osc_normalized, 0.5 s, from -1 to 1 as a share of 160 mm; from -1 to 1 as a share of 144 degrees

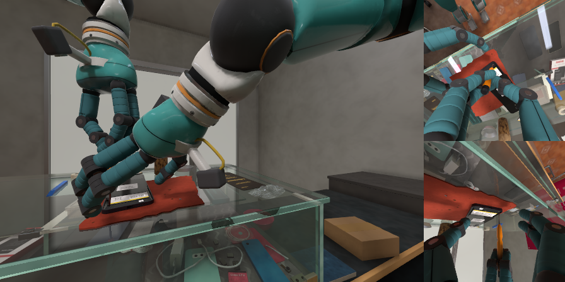R 429 -8 46, 56 46 -69, -63 77 0, 85, tips 0 -51 145, 12 51 147, -12 51 147. L 460 33 105, 0 0 -100, 53 85 0, 0, tips 0 3 143, 12 -5 145, -12 -4 145. Base. Head -22 0. Camera 191 -34 113, 92 -38 0, -38 -92 0

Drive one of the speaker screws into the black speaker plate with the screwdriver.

[0.000, 0.000, 0.000, 0.000, 0.000, 0.000, -0.35, 0.000, 0.000, 0.000, 0.000, 0.000, 0.000, 0.000, 0.000, 0.000, 0.013, -0.017, -0.004, -0.002, 0.002, -0.381, 1.00, 0.000, 0.000, 0.000, 0.000, 0.000, 0.000, 0.000, 0.000, 0.000, 0.000, 0.000, 0.000, 0.000, 0.000]
